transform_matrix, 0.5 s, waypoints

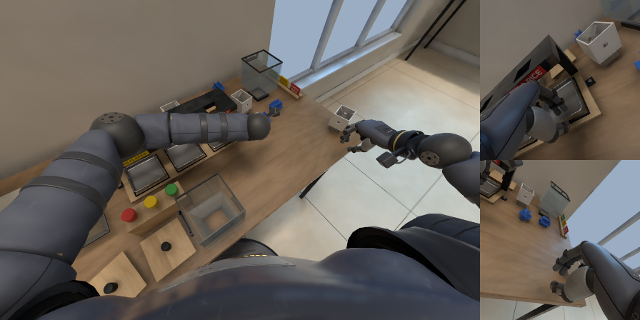R 400 -410 851, 25 4 -97, 95 16 26, 16, tips 15 31 124, 24 63 126, 7 62 125, -10 40 66, -22 39 59. L 543 -41 787, 13 12 -98, -84 -51 -17, 16, tips 15 -31 124, 24 -62 125, 7 -62 125, -9 -40 65, -21 -39 59. Base. Camera 118 -11 1311, 52 -8 -85, -16 -99 0
right matrix: -0.169 0.953 0.253 0.400 0.986 0.163 0.045 -0.410 0.001 0.257 -0.967 0.851; gripper: 0.016; thumb: 0.015 0.031 0.124; index: 0.024 0.063 0.126; middle: 0.007 0.062 0.125; ring: -0.010 0.040 0.066; little: -0.022 0.039 0.059
left matrix: 0.521 -0.844 0.126 0.543 -0.853 -0.508 0.120 -0.041 -0.038 -0.170 -0.985 0.787; gripper: 0.016; thumb: 0.015 -0.031 0.124; index: 0.024 -0.062 0.125; middle: 0.007 -0.062 0.125; ring: -0.009 -0.040 0.065; little: -0.021 -0.039 0.059
base: 0.000 0.000 0.000

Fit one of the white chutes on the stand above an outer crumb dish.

right matrix: -0.169 0.953 0.253 0.400 0.986 0.163 0.044 -0.410 0.001 0.257 -0.966 0.852; little: -0.022 0.040 0.059
left matrix: 0.521 -0.844 0.125 0.537 -0.853 -0.508 0.121 -0.045 -0.038 -0.170 -0.985 0.814; thumb: 0.015 -0.030 0.124; middle: 0.007 -0.063 0.125; ring: -0.010 -0.040 0.066
